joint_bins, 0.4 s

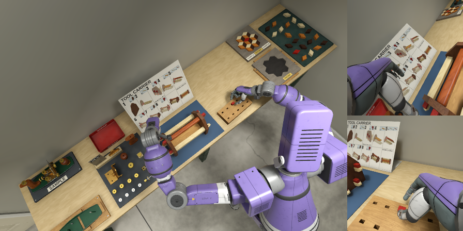R joints 83 40 -53 102 66 -59 42, 558 -40 75, -15 47 -87, 95 31 0, 15, tips 15 26 124, 15 68 125, 6 44 74, -10 40 66. L joints 98 77 -38 85 88 -84 -10, 514 464 243, 0 0 -100, -97 26 0, 60, tips 15 4 124, 15 -98 125, 6 -43 74, -10 -40 66. Torso joints 389. Base. Camera 119 443 1349, 36 -7 -93, -37 -92 -8

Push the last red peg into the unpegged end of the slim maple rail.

122 127 127 125 125 134 125 39 128 128 128 128 128 128 128 128 128 128 128 128 128 128 128 128 128 128 128 158 128 128 128 128 128 128 128 128 128 128 128 128 128 128 128 128
